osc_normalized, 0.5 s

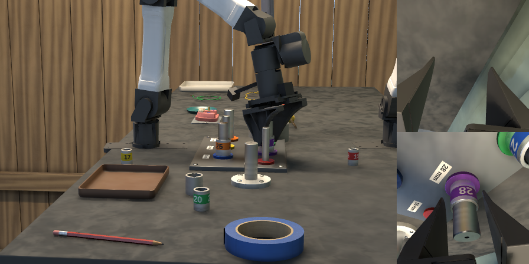R 186 -25 42, 18 19 -97, -70 71 1, 53. L 397 296 112, -1 -1 -100, -3 100 -1, 75. Camera 1617 -162 349, -98 -1 -20, -1 100 0

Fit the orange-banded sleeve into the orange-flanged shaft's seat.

[0.018, 0.000, 0.354, 0.012, -0.006, 0.001, -0.42, 0.000, 0.000, 0.000, 0.000, 0.000, 0.000, -1.00]
